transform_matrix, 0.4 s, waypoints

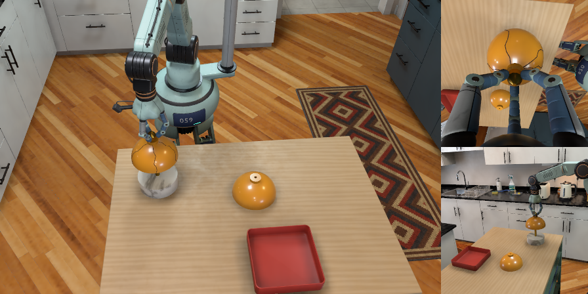R 460 -186 241, 1 0 -100, -82 57 -1, 23, tips 0 -19 146, 16 11 146, -16 9 146. Base. Camera 1434 -214 1115, -69 18 -70, 24 97 1
matrix: -0.572 -0.820 0.015 0.460 -0.820 0.573 -0.003 -0.186 -0.006 -0.014 -1.000 0.241; gripper: 0.023; thumb: 0.000 -0.019 0.146; index: 0.016 0.011 0.146; middle: -0.016 0.009 0.146
base: 0.000 0.000 0.000

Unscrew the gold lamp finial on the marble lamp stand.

matrix: -0.798 -0.602 0.013 0.459 -0.602 0.798 -0.008 -0.187 -0.006 -0.014 -1.000 0.242; gripper: 0.027; thumb: 0.000 -0.023 0.146; index: 0.019 0.013 0.146; middle: -0.019 0.011 0.146
